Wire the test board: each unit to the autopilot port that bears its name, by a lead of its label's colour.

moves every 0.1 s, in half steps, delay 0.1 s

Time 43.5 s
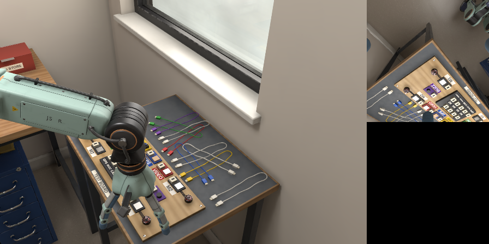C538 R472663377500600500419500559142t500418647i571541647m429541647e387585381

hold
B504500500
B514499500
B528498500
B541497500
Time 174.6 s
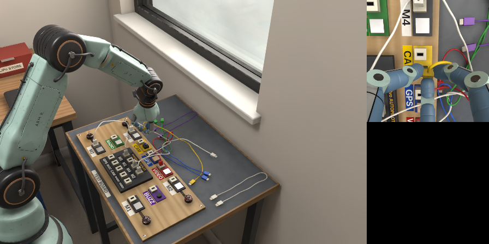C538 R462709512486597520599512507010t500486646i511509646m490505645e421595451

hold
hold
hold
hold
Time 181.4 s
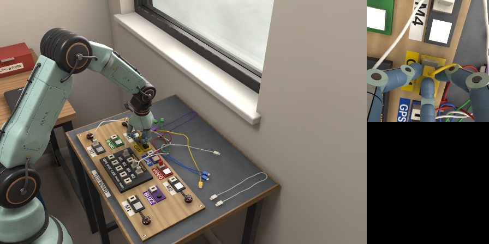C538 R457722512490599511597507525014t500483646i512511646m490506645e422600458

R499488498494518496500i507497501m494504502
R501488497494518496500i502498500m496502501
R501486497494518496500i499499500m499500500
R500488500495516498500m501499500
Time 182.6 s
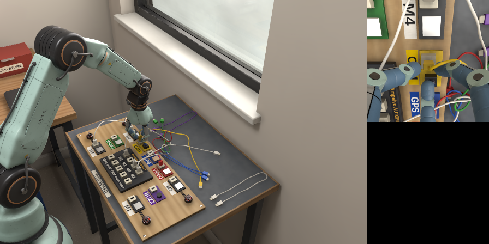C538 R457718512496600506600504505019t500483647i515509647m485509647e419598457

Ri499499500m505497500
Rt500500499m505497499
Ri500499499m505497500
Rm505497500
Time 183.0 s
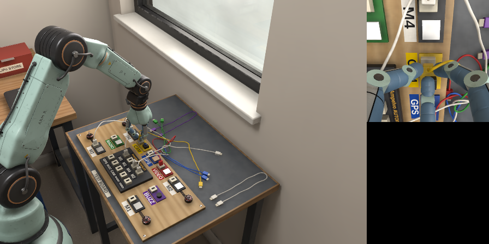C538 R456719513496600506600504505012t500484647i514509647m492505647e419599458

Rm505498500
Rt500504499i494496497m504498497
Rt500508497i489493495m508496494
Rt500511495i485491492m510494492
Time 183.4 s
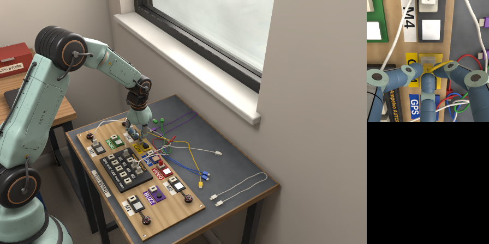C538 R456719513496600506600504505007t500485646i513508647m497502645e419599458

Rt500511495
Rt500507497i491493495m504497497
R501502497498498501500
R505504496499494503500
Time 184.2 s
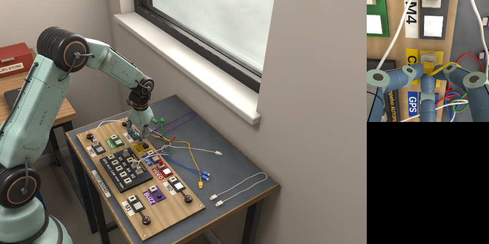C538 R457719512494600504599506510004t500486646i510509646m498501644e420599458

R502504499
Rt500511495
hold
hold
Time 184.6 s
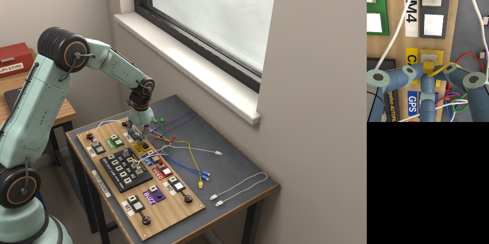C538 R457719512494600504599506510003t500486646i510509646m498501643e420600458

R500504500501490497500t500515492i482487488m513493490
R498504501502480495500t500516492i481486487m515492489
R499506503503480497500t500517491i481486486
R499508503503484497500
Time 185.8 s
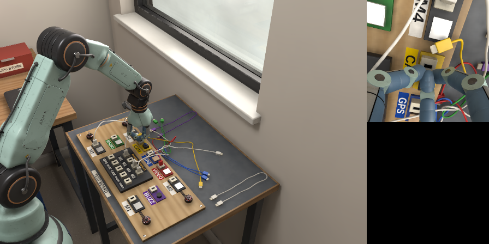C538 R457721512494600504596504529000t500488645i505509644m502498641e420599458

R503500503491498516500t500502502i502495503m495504506
hold
Rt500504501i501494502
Rt500507499i496493499
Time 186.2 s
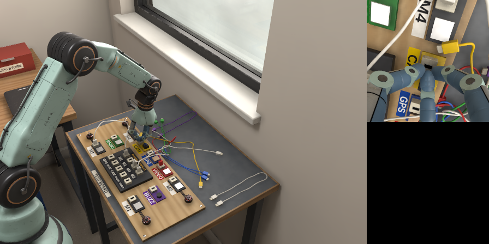C538 R458721513485599498594515529001t500488648i509508649m499501645e424604462

Rt500508498
Rt500507496i491494495m502498498
Rt500507497i491493495
Rt500506497i492494495m502498498
Rt500500498i498498497m496502500
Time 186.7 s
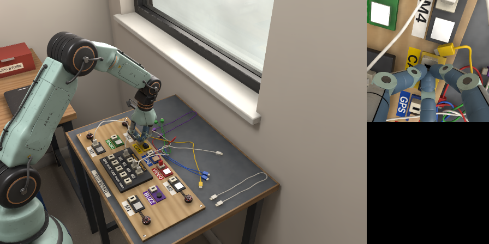C538 R458721513485599498595515529000t500490648i509506649m498501645e424604462

Rt500494498i505502497m488506501
Rt500491498i508504498m485508501
Rt500493500
hold
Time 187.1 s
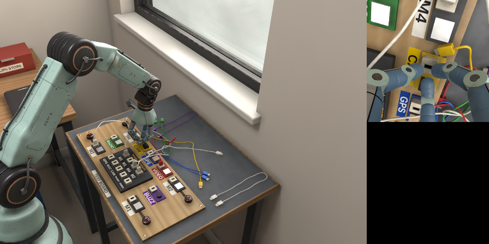C538 R458721513485599498595515529015t500483646i513508646m487507646e424604462

Rm498501501
Ri500500501m499501501
Ri499500500
R500500500i499500500m499501501
R500498500500504500500
R499496498502512495500
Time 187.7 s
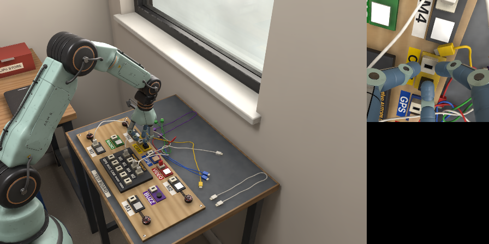C538 R458721513485599498595515529021t500481647i516510647m485509646e424604462

R496492495505518492500
R496490495505520490500
R496490495503520490500
R497492497505522490500
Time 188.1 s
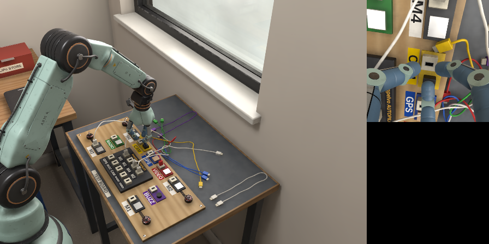C538 R457719512491600503598508516022t500481647i516510647m484509647e422601459

R497494497504518492500
hold
hold
R500500500500500500500
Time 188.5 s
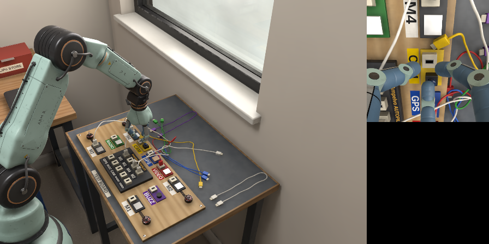C538 R457718512496600506600504506022t500481647i516510647m484509647e419598457

hold
R500500500500504500500
R501500502499510498500
R500500506497522499500
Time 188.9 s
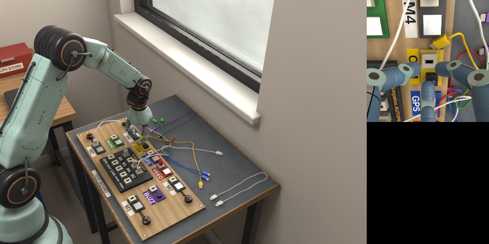C538 R457718512496600506600503504022t500481647i516510647m484509647e419598457

R499498513495538498500
R500500517493550498500
R500502517493554498500
R500502517495556498500
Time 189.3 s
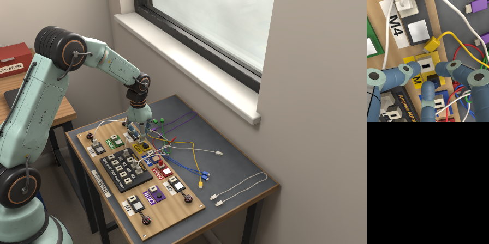C538 R457718514499600502596502473022t500481647i516510647m484509647e419599459

R500502517499558498500
R499504515508556499500
R499506513515556499500
R499506513518556496500
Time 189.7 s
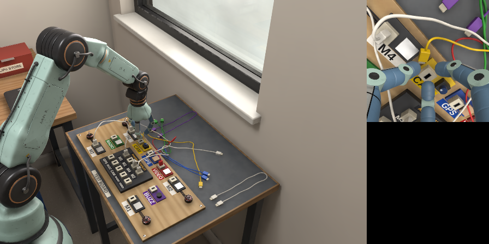C538 R457719518501600504576502435022t500481647i516510647m484509647e418600461

R499506513517550494500
R498506511512538493500
R499506509509524495500
R500506506504512499500
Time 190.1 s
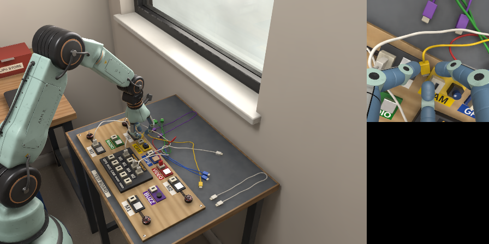C538 R457720521508599514551508414022t500481647i516510647m484509647e417599460

hold
R501502502
hold
hold
R498506501
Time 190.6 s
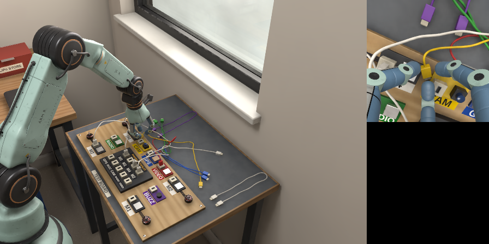C538 R457721522509599514548509413022t500481647i516510647m484509647e417599460

R499512503
R499512503
R500510500
R503508501
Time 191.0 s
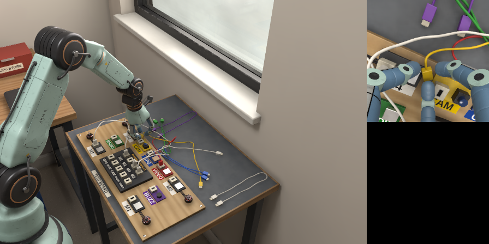C538 R457723522509599514548508413022t500481647i516510647m484510647e417600461

R505506507
R505504509
R506502511498500501500m500499500
R507502512496498501500
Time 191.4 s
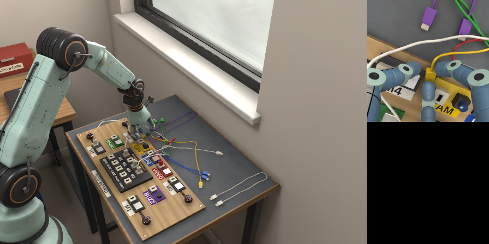C538 R457724523509599514548508413022t500481647i516510647m484510647e418601462

R506504511496496501500
R505502507m500499500
hold
hold
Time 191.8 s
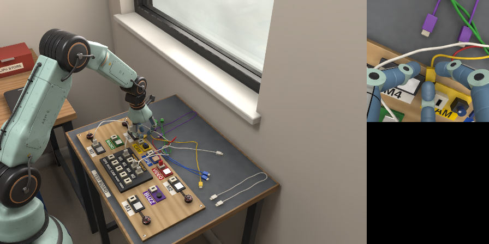C538 R458724525508599512549507413022t500481647i516510647m484510647e419603464

R500502500500500500500
R500502500499500503500
R502504499491504505500
R506504498485508510500m500499500
R504506499483510513500
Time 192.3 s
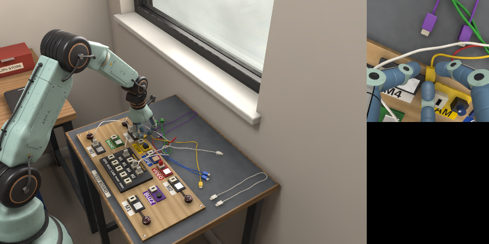C538 R459724525506599509548505412021t500481647i516510647m484509646e420604465

R501506497483510513500
R499506496485508510500m499500500
R499506498489506506500
R501506502494504502500m499501501
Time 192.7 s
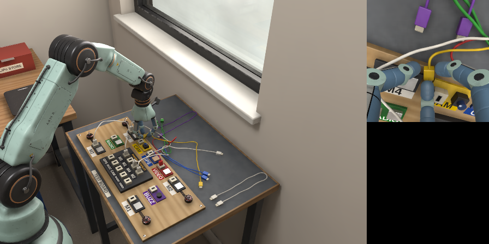C538 R459725524497600496542498409021t500481647i516510647m485508646e423610469

R503506503
hold
hold
R499506498494500507500t500505500i496497500m500501500
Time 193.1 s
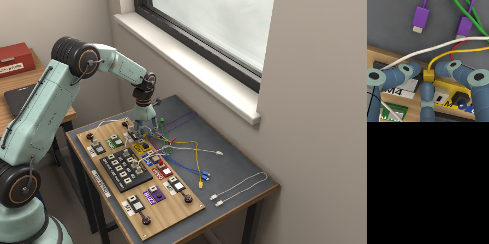C538 R459726524496600494540496408022t500481647i516510647m483509646e423611470

R499508496487500511500
Rt500505500i495497500
R499504496t500502499i497498498m503499499
R499496496t500505497i492495495m508496497
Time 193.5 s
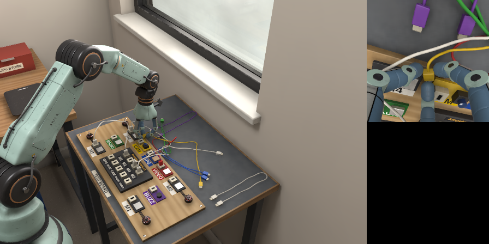C538 R459726524491599488540493409018t500485647i514509648m483510647e425614472

R499486498t500509495i488492492m512493494
R500474500t500511495i487491492m511493494
R500470500i488490493m508495496
R500476500t500506497i493492495m503498498
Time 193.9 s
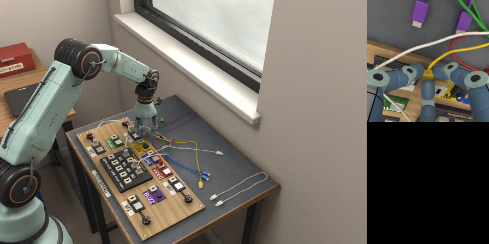C538 R458723523491599488540493409012t500486646i511508646m488507645e424613471

R500484500498500501500
Ri493491495
Rt500507497i494491496
R500500500
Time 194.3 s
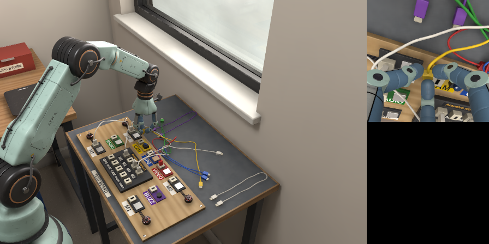C538 R458719523491599487540492409012t500486646i511508646m488507645e423611470

hold
R500500500500498500500
R500496496502492499500
R501494491503486497500i493490495m503499499
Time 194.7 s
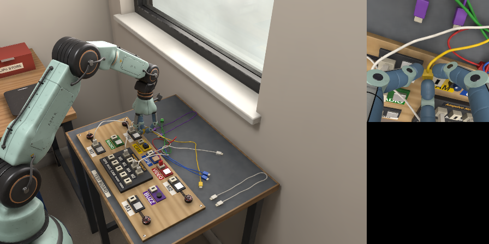C538 R459719523491599487541492409012t500485646i512508646m488507645e423611470

R502490489509472495500
R501488487512458493500
R502486482515452494500
R502486482513450495500
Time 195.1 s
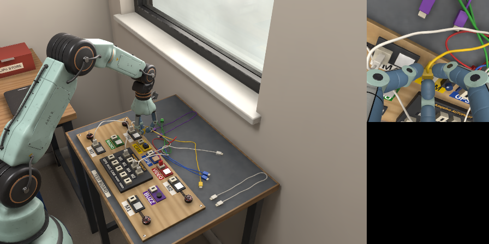C538 R459717521496600492559495419012t500485646i512507646m488507645e421606466

R504486483509450496500t500509496i492489494m503498499
R504486483508448499500t501510495i491488493m504497498
R503486484509448501500t501511494i489487492m505496497
R504486483513450501500
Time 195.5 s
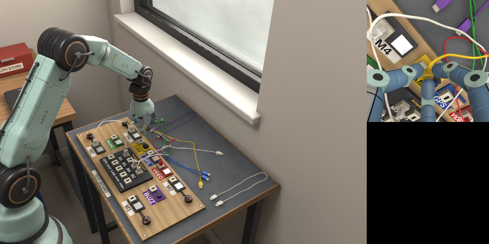C538 R460714517500600500585500447012t500485646i512507646m489507645e419600460

R504486482518450504500t501511495
R504486482522450507500t501510495i490488492
R505488485521454509500
R506490487516460509500
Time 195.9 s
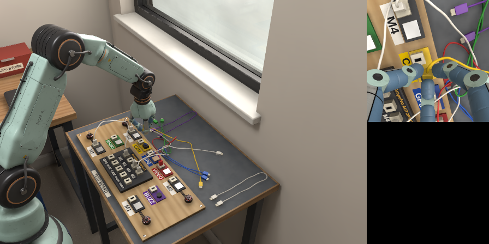C538 R460711514495599513598507484012t500486646i512507646m489506645e419596454

R504492488511472507500t501511495i490487493m504497498
R503492490508484504500
hold
hold
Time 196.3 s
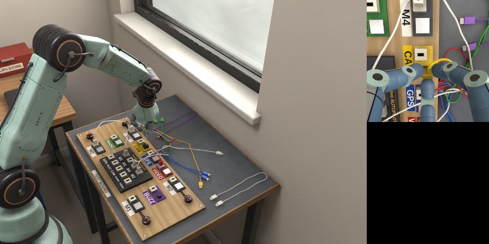C538 R461709512487597520599512506012t500485646i512507646m489506645e420595451

hold
R493504505t501511495m503498498
R485508510501500502500t501510495i491488493m502498499
R478516515t501510495i491489493
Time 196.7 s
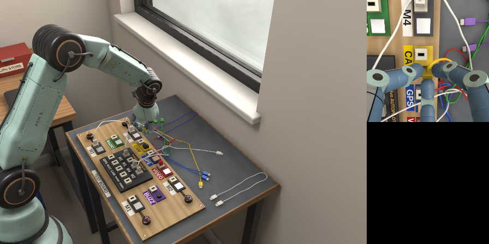C538 R461709512487597520599512507012t500485646i512507646m488506645e420595451

R477522517503498501500t501510495m501499499
R478530517503498503500t501509495i492489493
R483534513t501509496i492489494
R492530507503500501500
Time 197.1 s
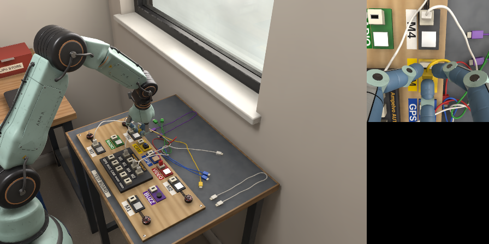C538 R456714515485596521599514508012t500485646i512507646m488506645e421597454

R497524503503500501500
R500518500
R500514500
R500508500
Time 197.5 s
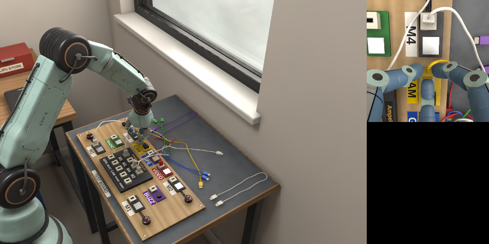C538 R455720516484596522599515508012t500485646i512507646m488506645e422599456

Rt501509496i492490494m500499500
hold
hold
R501502497t501508496i493491495m499500501
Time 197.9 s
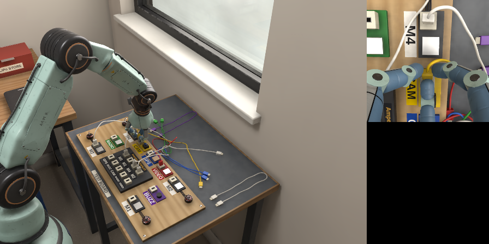C538 R455721516484596523599515508012t500485646i512507646m488506644e423600456

R504500492t501507497i494492496
R505502492t501507497i494493496m498501501
R505504492t501506498i495494497
R504502492499498496500t501506497i495494496
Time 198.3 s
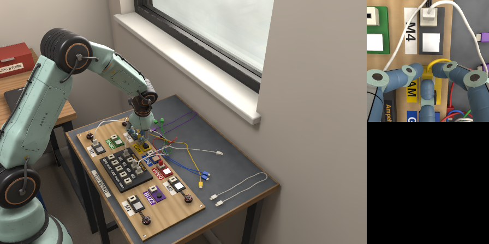C538 R455721515484596523599515508013t500485646i513507646m487506645e423599456

R504498492495498493500t500506498i494495497m504499498
R504498494495498491500i494496497
R504498494494496489500t500505498
R502498493494496489500
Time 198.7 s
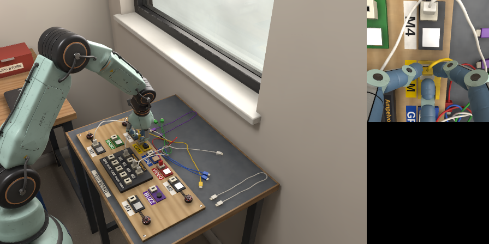C538 R456720514488597520599510510012t500485647i513507646m490506644e422599456

R502498493494498489500
R504500494495498491500
R502500495495498491500i493497497
hold
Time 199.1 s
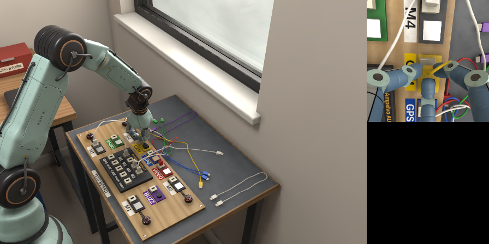C538 R457720512495599516599503511011t500485646i513507646m491506643e420597455

hold
hold
hold
R502500499498494501500t500508496i491492494m504497498
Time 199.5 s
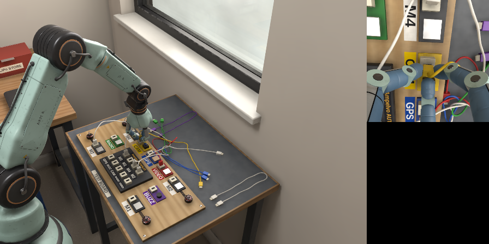C538 R457720512497599515599502512011t500485646i511509646m491506643e419597455

R502502499499488498500t500513494i485489491m510494495
R500504500499488498500t500513493i484488490m510494494
R498506501501490497500
R496508501507490489500t500513494
